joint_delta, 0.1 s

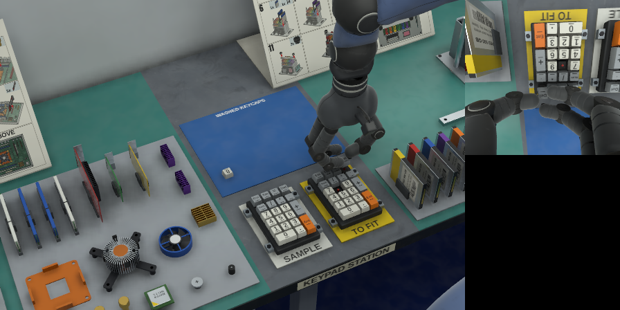R joints 108 24 -114 112 -69 9 85, 685 -40 900, 0 0 -100, -3 100 0, 5, tips 0 -16 159, 15 16 161, -15 6 159. Torso joints 655. Camera -237 439 1964, 67 -19 -72, -31 -95 -3

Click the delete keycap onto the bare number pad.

R502503495502504500522495t500503498i500494497m500501500
